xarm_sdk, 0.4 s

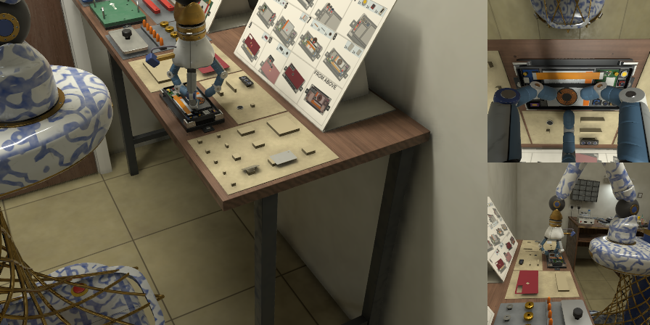R 413 9 827, 0 -1 -100, 50 86 -1, 39, tips 0 -28 132, 24 14 132, -24 14 133. Base. Camera 36 -980 1436, 36 72 -60, 89 -45 -2
arm.set_servo_cartesian([413.4, 8.7, 827.0, -179.7, 0.4, 149.7])
arm.set_gripper_position(235)
arm.move_thumb(0.0, -27.8, 132.3)
arm.move_index(24.1, 13.5, 132.3)
arm.move_middle(-23.6, 13.9, 132.7)
base.move(0.0, 0.0, 0.0)

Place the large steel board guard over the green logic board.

arm.set_servo_cartesian([417.6, 11.4, 826.9, -185.2, 0.2, 150.2])
arm.set_gripper_position(232)
arm.move_thumb(0.0, -28.3, 132.3)
arm.move_index(23.8, 13.5, 132.2)
arm.move_middle(-23.7, 14.0, 132.6)
base.move(0.0, -0.1, 0.0)
